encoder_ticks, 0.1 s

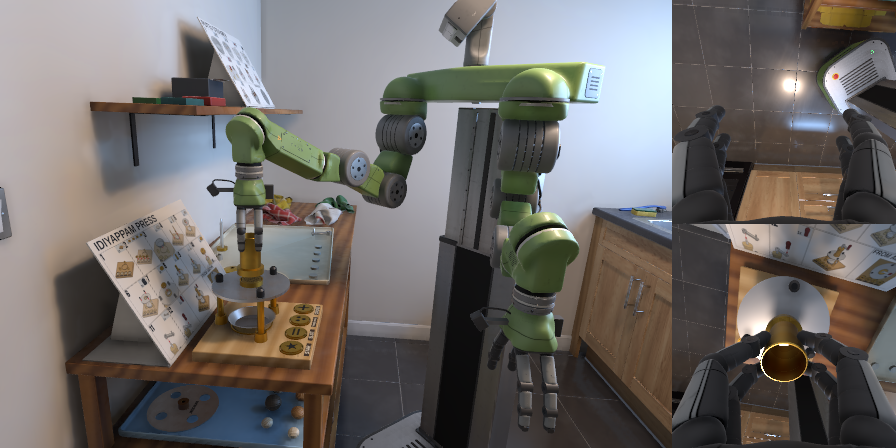R joints -7 21 83 11 116 153 -123, 586 -136 1082, 0 0 -100, -40 -91 0, 27, tips 19 -21 146, 18 22 146, -18 22 146, -18 -22 146. L joints 38 -35 85 65 65 -154 80, 358 411 949, 0 0 -100, -61 -79 0, 126, tips 18 74 147, 18 -74 146, -18 -74 147, -18 74 147. Torso joints 736. Base. Camera 949 711 1378, -56 -79 -26, -82 57 4
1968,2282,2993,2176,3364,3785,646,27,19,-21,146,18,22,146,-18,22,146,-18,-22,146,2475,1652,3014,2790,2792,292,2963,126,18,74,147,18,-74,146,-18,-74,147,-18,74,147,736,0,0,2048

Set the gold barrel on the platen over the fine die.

1966,2277,2994,2180,3365,3784,648,12,19,1,137,20,-9,132,-16,-8,132,-16,9,132,2476,1652,3014,2791,2792,292,2962,126,18,74,146,18,-75,146,-18,-74,147,-18,74,147,736,0,0,2048
